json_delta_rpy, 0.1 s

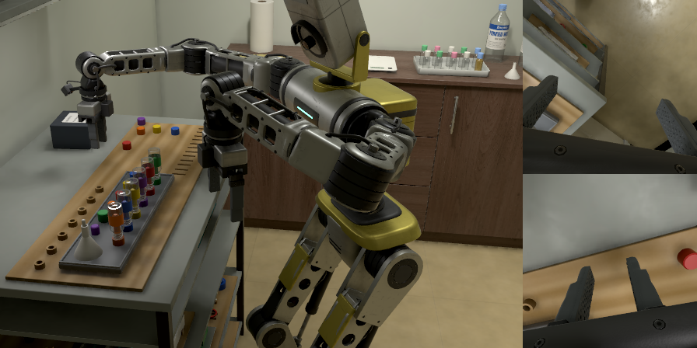R 498 -451 945, 0 0 -100, -55 -84 0, 37. L 362 179 1061, 0 0 -100, 0 100 0, 110. Base. Camera 687 1117 1607, -35 -82 -45, -92 38 1

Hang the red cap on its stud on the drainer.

{"right": {"position": {"x": -17.4, "y": -14.3, "z": -3.5}, "rotation": {"roll": 0.5, "pitch": 0.6, "yaw": -1.3}}}
